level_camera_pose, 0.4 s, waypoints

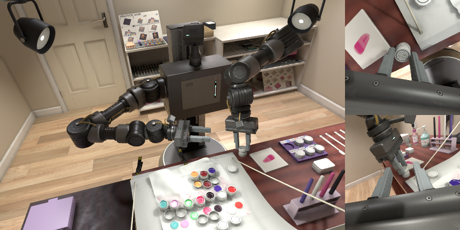R 91 526 617, 98 0 -20, -20 2 -98, 42. L 229 588 605, 9 97 -22, -84 19 50, 30. Base. Camera 623, -5 57 82, 100 8 0
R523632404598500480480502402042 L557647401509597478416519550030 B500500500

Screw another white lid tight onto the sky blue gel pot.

R523631404598500480480503402042 L557647400506599485415513551001
